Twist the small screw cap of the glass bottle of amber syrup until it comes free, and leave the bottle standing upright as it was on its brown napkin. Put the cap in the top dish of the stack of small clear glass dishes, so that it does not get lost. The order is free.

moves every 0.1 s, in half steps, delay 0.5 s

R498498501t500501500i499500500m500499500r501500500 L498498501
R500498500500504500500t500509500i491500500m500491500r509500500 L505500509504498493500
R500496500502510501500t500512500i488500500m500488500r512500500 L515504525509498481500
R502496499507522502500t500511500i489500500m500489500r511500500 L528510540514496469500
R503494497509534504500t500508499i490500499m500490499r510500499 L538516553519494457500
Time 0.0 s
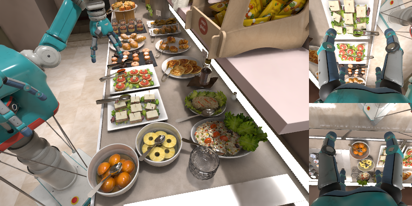C545 R417563303500600500556500583126t500427623i572500623m500572623r428500623e355525270 L446579400500600500444500417126t500573623i573500623m500427623r427500623e411540461

R505494494512540505500t500506500i490500500m500490500r510500500 L544518560522492452500
R505494494512544507500t500505500i489500500m500489500r511500500 L547520563523492450500
R505494496512548507500t500506500i488500500m500488500r512500500e498500494 L557524561523492450500e463494509
R505494496514548504500t500507500i489500500m500489500r511500500 L571530557521492450500e489502505
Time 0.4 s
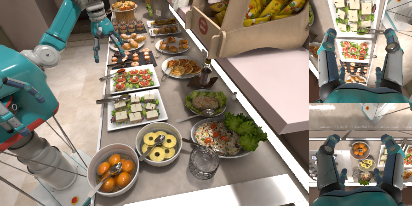C545 R418563303499600501560499580113t500437624i563500624m500563624r437500624e355526270 L449580403510599505445509417126t500573623i573500623m500427623r427500623e409540462

R507494496514546504500t500508500i489500500m500489500r511500500 L586538544518492455500e524508497
R507494494514546506500t500508500i495500500m500495500r505500500 L600546529514492463500
R507494494514548506500t500508500i495500500m500495500r505500500e498508480 L610552512509494472500
R507496496512548507500t500508500i496500500m500496500r504500500e497512474 L613554501503496482500
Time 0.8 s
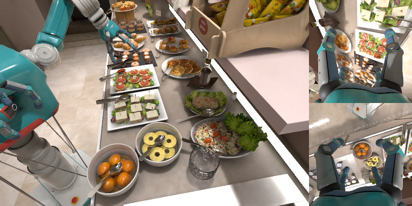C545 R419563302497599511582497557094t500444623i551500623m500551623r449500623e356527269 L460585417543588522459540418126t500573623i573500623m500427623r427500623e398537465

R505494496512548507500t500502500i492500499m500492499r508500499e498514471 L612552492501496487500
R503494497514548504500t500513497i476500493m500476493r524500493e496516466 L612552491501494487500
R505496496514546504500t500504499i495500499m500495499r505500499 L610554493501494487500
R505494494514546506500t500515497i485500496m500485496r515500496 L612554497502496485500
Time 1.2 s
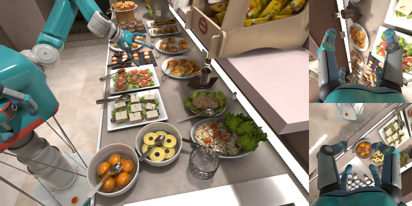C545 R420562301499598522597496524074t500454623i541500623m500541623r459500623e355527267 L480594425565568534479559422126t500573623i573500623m500427623r427500623e403539465

R503492495512548507500t500497501i512500503m500512503r488500503e492510473 L609554508503496480500
R503494497512548507500 L606556521505496476500
R503494497512542505500 L598554530508496471500
R501494498509534504500i507500501m500507501r493500501 L586550538508496469500
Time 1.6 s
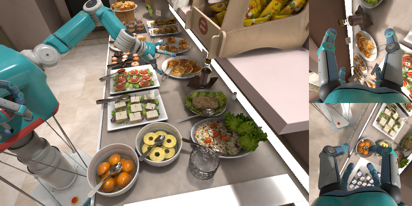C545 R422561300504595531599500487051t500463622i528500621m500528621r472500621e355530260 L505605423570561537488562422126t500573623i573500623m500427623r427500623e424559463

R499494498507526502500 L564538535507498473500e519528474
R500496500505516503500 L541524526505498482500e521486473
R498496501502508501500 L526510517502498487500e515468479
R498498501 Le507482490
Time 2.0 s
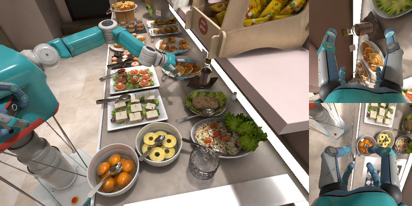C545 R423560299512592538588508454056t500464623i533500623m500533623r467500623e353532255 L529617425578548541500565424126t500573623i573500623m500427623r427500623e437581457

L500498506
hold
hold
hold
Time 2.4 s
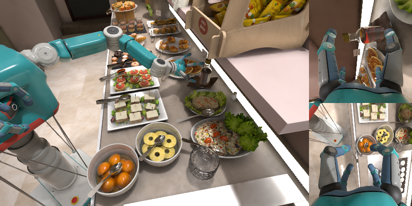C545 R424560299516590540579512440062t500462623i537500623m500537623r463500623e350531253 L542624431584532544513567427126t500573623i573500623m500427623r427500623e441587451

hold
R497496503 L499496502
R497494503
hold
L498496501
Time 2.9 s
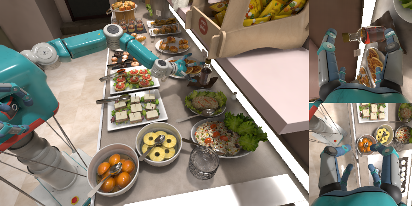C545 R424560299517590540579512440062t500462623i538500623m500538623r462500623e350531253 L543625432584531544514567427126t500573623i573500623m500427623r427500623e442584450

hold
Lt500497500i497500500m500503500r503500500
R498498501 L510502499503500495500t500495500i495500500m500505500r505500500e511486482
L525508499504500493500t500495500i495500500m500505500r505500500e524476462
L539510499505500490500t500496500i496500500m500504500r504500500e531472443
L547514503507500488500t500497500i497500500m500503500r503500500e534486432
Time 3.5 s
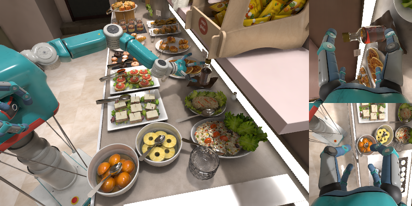C545 R424559299517590540579512440062t500462623i538500623m500538623r462500623e350531253 L543624432584531544514567427126t500573623i573500623m500427623r427500623e442584450

L550510508506500486500t500491502i485500503m500515503r515500503e532504430
L548512515507500488500t500498500i499500500m500501500r501500500e524522439
L545508518505500490500t500490502i482500502m500518502r518500502e517536451
L537508519503502495500t500503499i505500498m500495498r495500498e513538465
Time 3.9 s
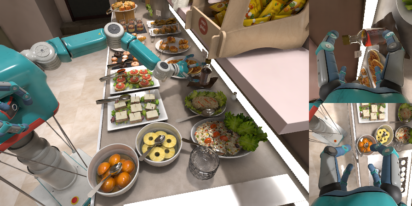C545 R424560299517590540579512440062t500462623i538500623m500538623r462500623e350531253 L547626432585527545516568429122t500568623i568500623m500432623r432500623e445581446

L525504516501502498500
L511498509501500498500i510500498m500490498r490500498
hold
hold
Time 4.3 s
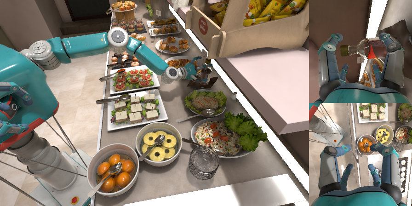C545 R424560299517590540579512440062t500462623i538500623m500538623r462500623e350530253 L558629434587517546523570432108t500562624i560500625m500440625r440500625e452582431

hold
Lt500489500i494500500m500506500r506500500
L498498501t500486500i489500500m500511500r511500500
Lt500488500i489500500m500511500r511500500
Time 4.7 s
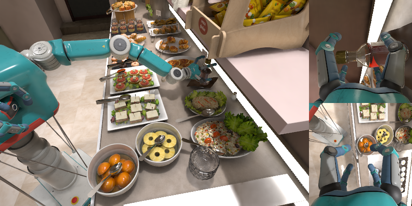C545 R424559299517590540579512440062t500462623i538500623m500538623r462500623e350531253 L563630437588514546524570433114t500564624i563500624m500437624r437500624e453588426

Li489500500m500511500r511500500
Lt500497500i489500500m500511500r511500500
Li489500500m500511500r511500500
Lt500496500i489500500m500511500r507500500
Lt500507500i488500500m500512500r498500500
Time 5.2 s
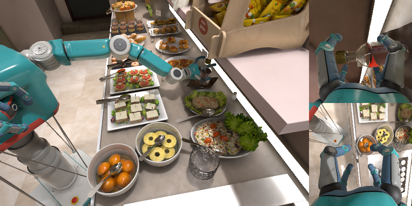C545 R424559299517590540579512440062t500462623i538500623m500538623r462500623e350531253 L563630437588514546524570433098t500554624i558500623m500442623r442500623e453588426

Li488500500m500512500
Lt500498499i497500499m500503499r504500499
Lt500485499i488500497m500512497r518500498
Lt500476497i480500493m500520493r529500494
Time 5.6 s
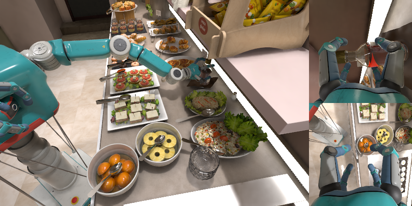C545 R424559299517590540579512440062t500462623i538500623m500538623r462500623e350531253 L563630437588514546524570433083t500551624i545500623m500455623r451500623e453588426

Lt500477497i476500492m500524492r532500493
Lt500476496i481500493m500519493r533500492
Lt500476496i487500495m500512496
Lr532500492
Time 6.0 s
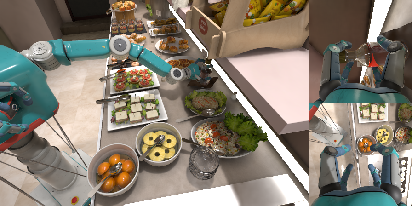C545 R424559299517590540579512440062t500462623i538500623m500538623r462500623e350531253 L563630437588514546524570433075t500553623i535500623m500465623r451500623e453588426

hold
hold
hold
hold
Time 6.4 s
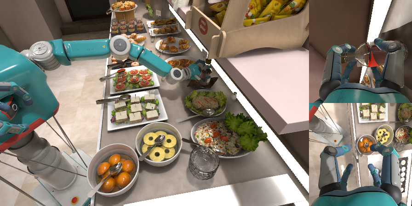C545 R424559299517590540579512440062t500462623i538500623m500538623r462500623e350531253 L563630437588514546524570433057t500548623i524500620m500478619r455500623e453588426

L498492501i487501495m499512495r532501492
Li487501495m499512495r532501492
Li487501495m498512495r532501492
Li487501495m498512495r532501492
Li487501495m498512495r532501492
L499492502i487502495m498512495r532502492
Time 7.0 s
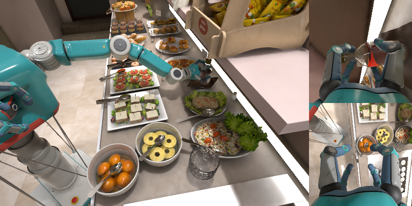C545 R424559299517590540579512440062t500462623i538500623m500538623r462500623e350531253 L563630437588514546524570433057t500548623i524500620m500477620r455500623e453588426

R498496501502506501500 L498478501i487502495m498512495r532502492
R499496498503516503500 L496458499i487502495m498512495r532502492
R499496498504526505500e498504492 L484436488497502505500i487502495m497512495r532502492
R501494498506534507500 L472422475495504510500i487502495m497511495r532502492
R503494495509538508500 L461418457494508514500i488502495m497511495r531502492
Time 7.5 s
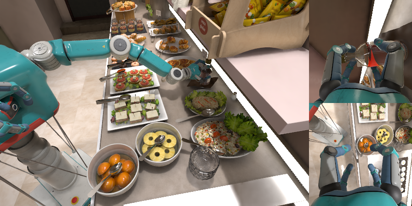C545 R424559299517590540579512440062t500462623i538500623m500538623r462500623e350531253 L563630437588514546524570433057t500548623i524500620m500477620r455500623e453588426

R503494495507540510500 L452420443495510518500i488502495m497511495r531502492
R501496498507540510500 L444434429498516515500i488502495m497511495r531502492
R503496497507540508500 L439452411501520512500i488502495m496511495r531503492
R503494497507540508500 L438472399502524508500i488503495m496511495r531503492
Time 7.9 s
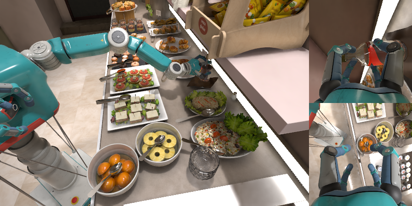C545 R425559299519590539569516430062t500462623i538500623m500538623r462500623e350531252 L561621435588517545521570432055t500547623i523500620m500478620r455500623e452581429

R503494497507542510500e490484509 L438484393504528505500i489503495m496511495r531503492e493478504
R503496497507542510500 L437490391506528505500i489503495m496511495r531503492
R503494497507540510500e499496502 L437488391507528502500i489503495m496511495r531503492
R503494497508540512500 L435488390507530502500i489503496m496511496r531503492
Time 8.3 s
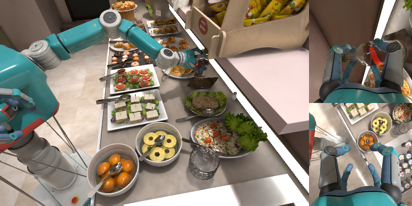C545 R426559298524589538543525413062t500462623i538500623m500538623r462500623e348529252 L550606421589528536506570429055t500547623i523500620m500478620r455500623e447566439

R503496497508540512500 L436488394505530503500i489503496m496511496r531503492
R503494497507540510500 L432486395505530503500i489503496m495511496r531503492
R503494497507540510500 L426484396507530502500i489503496m495511495r531503492e507486475
R503494497508538512500 L424482401506530500500i489503496m495510495r531503492e507484473
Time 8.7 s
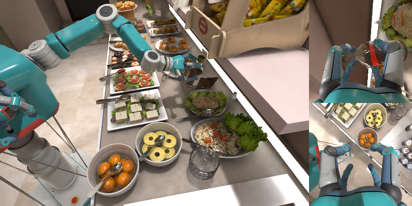C545 R427558297529590534512532406062t500462623i538500623m500538623r462500623e346527253 L537604397593531518489572432055t500547623i523500620m500478620r455500623e444561441

R503494497510538514500 L420480404506530498500i489503496m495510495r531503492e507486473
R503494497508540512500 L418476409506532498500i490503496m495510495r531503492
R503494497508540512500 L414474410505534496500i490503496m495510496r531503492
R504494499508538512500 L409472416505532496500i490503496m495510496r531503492
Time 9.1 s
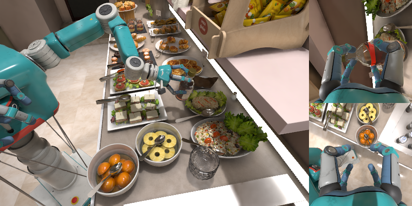C545 R429558296530590530481537409062t500462623i538500623m500538623r462500623e346525255 L522602373595532498473575440055t500547623i523500620m500478620r455500623e445559438

R503496497508536512500 L408470418505532494500i490503496m495510496r531503492e505482467
R501496498507528508500 L405468423504534493500i490503496m495510496r531503492e501476468
R500496500504518505500 L402468426506536492500i490503496m495510496r531503492
R499496502501510504500 L400466429506534492500i490503496m494510496r531503492
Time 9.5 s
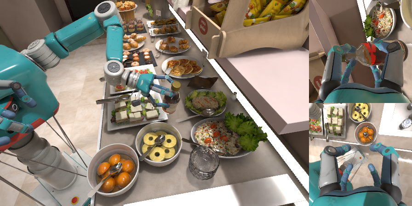C545 R430557295530592527451539422062t500462623i538500623m500538623r462500623e347524258 L505598352592532477461578451055t500547623i523500621m500478620r455500623e447556432

L399464433504534493500i490504496m494510495r531503492
L397462432504536493500i491504496m494510495r531504492
L399464433504534491500i491504496m494510496r531504492e497474453
L399464433504534491500i491504496m494510496r531504492e493468446
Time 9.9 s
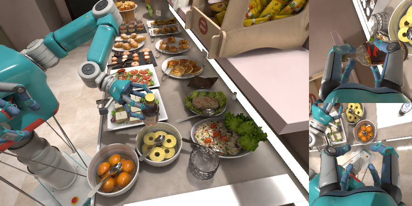C545 R431557294529592525431538438062t500462623i538500623m500538623r462500623e348523261 L484593334585529456454582465055t500547623i523500621m500478620r455500623e448552426

L402466435504534493500i491504497m494509496r531504492e491472446
L412468442502530493500i491504497m494509496r531504492e492478452
L431474455502524493500i491504497m494509496r531504492e490482459
L454480470501516496500i491504497m494509496r531504492
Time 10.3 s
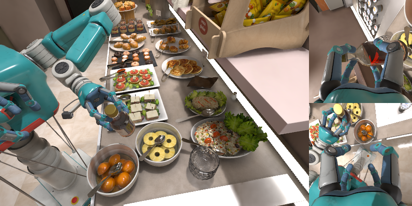C545 R431557294528593525429537440062t500462623i538500623m500538623r462500623e348523262 L462586318572527436452585481055t500547623i523500620m500478620r455500623e448549418

L472486483501510498500i491504497m494509496r531504492
L486490494i491504497m493509496r531504492
Li491504497m493509496r531504492
L498496501i491504497m493509496r531504492
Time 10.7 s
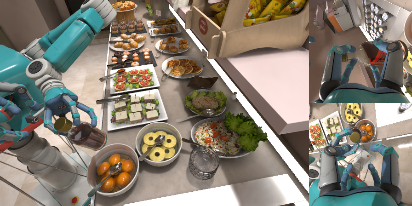C545 R431557294528593525429537440062t500462623i538500623m500538623r462500623e348523262 L443580304557525422454588494055t500547623i523500621m500478620r455500623e447543406

Li492504497m493509496r531504492
Li492504497m493509496r531504492
Li492504497m493509496r531504492
Li492504497m493509496r531504492
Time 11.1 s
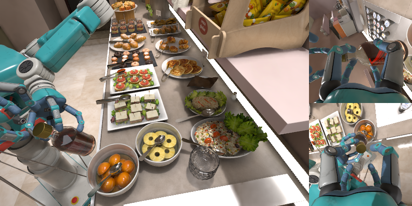C545 R431557294528593525429537440062t500462623i538500623m500538623r462500623e348523262 L437578301552525418455589498055t500547623i523500621m500478620r455500623e446541402

L497498503t499478496i492504497m493509496r531504492
Lt499478496i492505497m493508496r531504492
Lt499478496i492505497m493508496r531504492
L498494501t499478496i492505497m493508496r531505492
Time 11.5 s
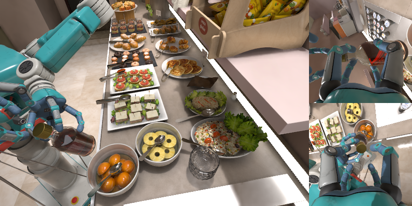C545 R431557294528593525429537440062t500462623i538500623m500538623r462500623e348523262 L437578301552525418455589498055t500547623i523500621m500478620r455500623e446541402

Lt499478496i492505497m492508496r531505492
R501502502t500504500i495500500m500495500r505500500 Lt499478496i492505497m492508497r531505492
R506514505502504501500 Lt499478496i493505497m492508497r531505492
R510524505505506503500t500504500i495500500m500495500r505500500 Lt499478496i493505497m492508497r531505492
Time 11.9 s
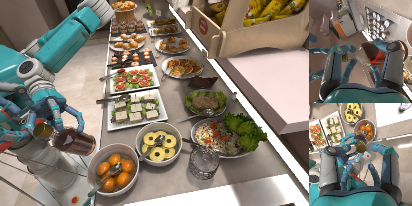C545 R431557294528593525429537440062t500462623i538500623m500538623r462500623e348523262 L437579301552525419455589498055t500547623i523500621m500478620r455500623e446541402

R512532507506508505500t500504500i495500500m500495500r505500500 Lt499478496i493505497m492508497r531505492
R513532509506508505500t500504500i495500500m500495500r505500500 Lt499478496i493505497m492508497r531505492
R511528509505506503500t500504500 Lt499478496i493505497m492508497r531505492
R508520506502504501500t500505499i492500498m500492498r508500498 Li493505497m492508496r531505491
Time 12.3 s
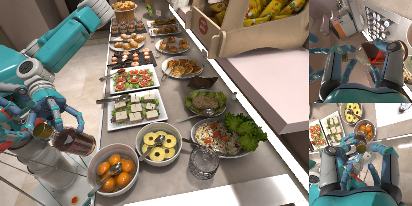C545 R432558294528593525429537440059t500464623i536500623m500536623r464500623e349523262 L437578301552525419455589498055t500547623i523500621m500478620r455500623e446541402

Rt500501500i499500500m500499500r501500500e504500505 Li493505497m492508496r531505491
Rt500504499i493500498m500493498r507500498 Lt499478496i493505498m492508497r531505492
Rt500500501i502500501m500502501r498500501 Lt499478496i493505498m492507497r531505492
Lt499478496i494505498m491507497r531505492
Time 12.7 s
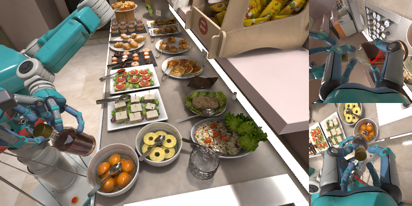C545 R435565296526593527424537446048t500469623i530500623m500530623r470500623e352526261 L437578301552525419455589498055t500547623i523500621m500478620r455500623e446541402

Rt500504501i496500501m500496501r504500501 Lt499478496i493505498m491507497r531505492
Rt500511500i489500500m500489500r511500500 Lt499478496i494505498m491507497r531505492
Rt500512500i488500500m500488500r512500500 Lt499478496i494506498m491507497r531505492
Rt500505499i496500499m500496499r504500499 Lt499478496i494506497m491507497r531505492
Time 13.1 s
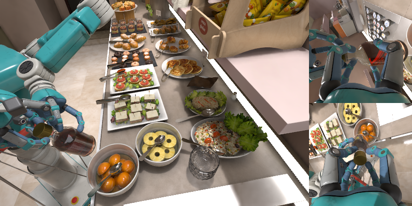C545 R436567296526593527423537447040t500472622i525500622m500525622r475500622e353527262 L437578301552525418455589498055t500547623i523500621m500478620r455500623e446541402

Rt500510494i484500491m500485492r515500492 Lt499478496i493506497m491507497r531506492
Rt500519488i472500482m500475483r526500483 Lt499478496i493506497m491507497r531506492
Rt500522486i469500478m500471480r530500479 Lt499478496i494506498m491507497r531506492
Ri470500480 Lt499478496i494506498m491507497r531506492
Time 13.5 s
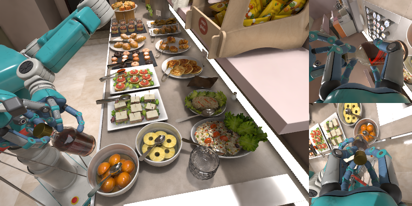C545 R436567296526593527424537447030t500478623i521500623m500521623r479500623e353527262 L437578301552525418455589498055t500547623i524500621m500478620r455500623e446541402

Rt500521488m500473482r528500481 Lt499478496i494506498m491507497r531506492
Li494506497m491506497r531506491
Rt500520488 Li494506497m491506497r531506491
R498496501499494498500 Lt500467491i484506493m492515493r547505480
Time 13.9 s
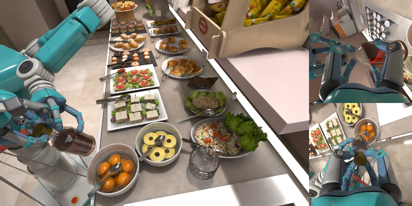C545 R436567296526593527424537447023t500481622i519500622m500517622r482500622e353527262 L437578301552524418455589498055t500547623i524500620m500478620r455500623e446541402

R498496501494476493500 L499496502500502500500t500459485i475505486m493525485r554504470
R498496501485452485500 L499496502502506499500i474505486m493525485r555504469
R498496501479430479500 L499496502502508501500t500462487i475505486m493525485r550505476
R496494501476414474500e505512488 L499494502502508501500i475505486m492525485r550505475
R498494499473408472500 L499494502502510501500i475505486m492525485r550505475
R498494501473406472500t500523485i467500476m500469478r532500477 L501494504502510501500i475505486m492525485r550505475
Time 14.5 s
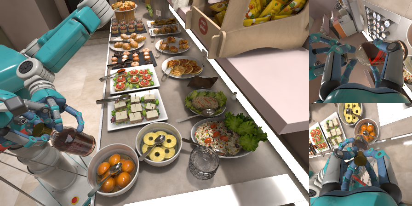C545 R436567296526592528426538444023t500481622i519500622m500517622r482500622e353527262 L437578301552525418455589498055t500547623i523500620m500478620r456500623e446541402

R498496501473406472500t500526483i464500472m500466474r535500473e507516490 L501496504503510503500i475505486m492525485r550505475
R498496499471406473500t500528481i461500468m500464470r537500469 L501496502503508503500i475505486m492525485r550505475
R496496499471406473500 L499494502502508501500i475505486m492525485r550505475
R496496501473408472500e505514490 L501494504502508501500i476505487m492525485r550505475
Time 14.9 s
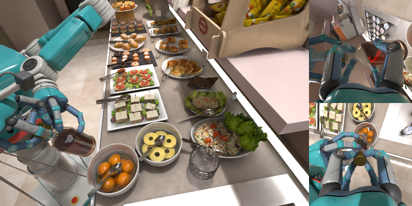C545 R436567296526592528474535410023t500481622i519500622m500517622r482500622e354530260 L437578301547527416454589502054t500546623i523500620m500478619r456500623e446541405

R498496501473406472500 L501494504502510501500i476506487m492525485r550505475
R498494501471406473500 L501494504501510502500i476506487m492525485r550505475
R498496501471408473500e507514494 L501496504501508504500i476506487m492525485r550505475
R498496501473406472500 L501496504503508503500i476506487m492525485r550505475
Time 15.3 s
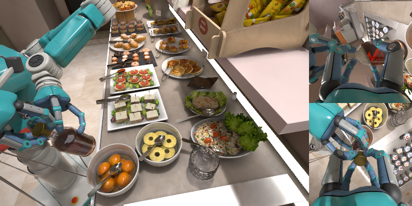C545 R436567296526593527546513412022t500481622i518500622m500517621r483500622e356533257 L437578301540530413452587507054t500546623i523500620m500478620r456500623e446541409

R496496501473406472500e505510494 L501494504502508501500i476506487m492525485r550505475
R496496501471406473500 L501496502502508501500i476506487m491525485r550505475
R496496501471406473500 L501494504503508503500i476506487m491525485r550505475
R496496501473406472500 L501494504503508503500i476506487m491525485r550505475
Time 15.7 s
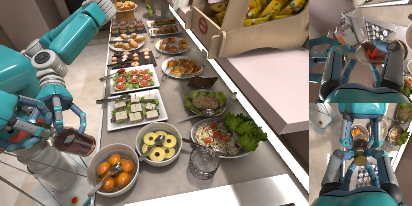C545 R436567296526592527592485463022t500481622i518500622m500517621r483500622e357537256 L438578301533531411451586512054t500546623i523500620m500478620r456500623e446542413

R496496501473406472500e503508497 L503494503503508503500i476506487m491525485r550505475
R496496501473406472500 L503496503503510503500i477506487m491524485r550505475
R497494503471406471500 L501494504502510501500i477506487m491524485r550505475
R496496501471406471500 L501494504503508503500i477506488m491524485r550505475
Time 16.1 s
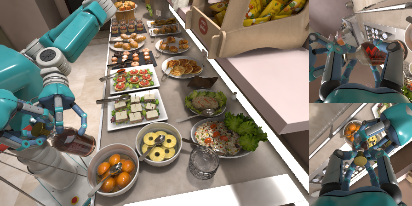C545 R436567296526593527587465535022t500481622i518500622m500517621r483500622e359540255 L438578301526534410450585518054t500546623i523500620m500478620r456500623e446542415

R496496501473406472500e501508498 L501496502503508503500i477506488m491524485r550505475
R496496501473406472500 L501496502501508504500i477506488m491524485r550505475
R497496503473406470500 L501494504501508504500i477506488m491524485r550505475
R496496501473406470500 L501494504502508501500i477506488m491524485r550505475
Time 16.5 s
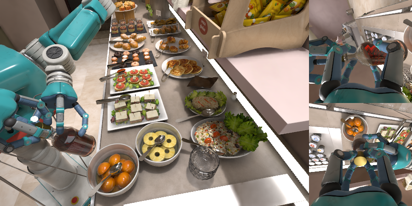C545 R436567296526592528533464587022t500481622i518500622m500517621r482500622e360542254 L438578301519537409450583524054t500546623i523500620m500478620r456500623e445541418

R494496502471404473500e504506501 L501496502502510501500i477506488m491524485r550505475
R494496502471406473500 L501496502503510503500i477506488m490524485r550505475
R496494501473406472500 L501496504503508503500i478506488m490524485r550506475
R496496501473406472500 L501498502503508503500i478506488m490524485r550506475
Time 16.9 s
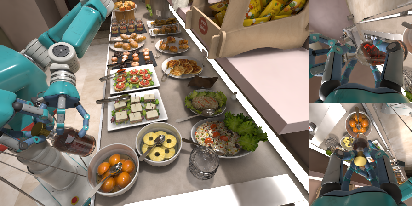C545 R436566296526592528461484591022t500481622i518500622m500517621r482500622e361545253 L438578301512539409450582528054t500546623i523500620m500478620r456500623e444539419

R496496501473406472500e502506499 L502498501503508503500i478506489m490524486r550506475
R496494501476414474500 L503498503502508501500i478507489m490524486r550506475
R494494502481432478500 L501498504501506502500i478507489m490524486r550506475
R497498503488454487500 L499496502501504502500i478507489m490524486r550506475
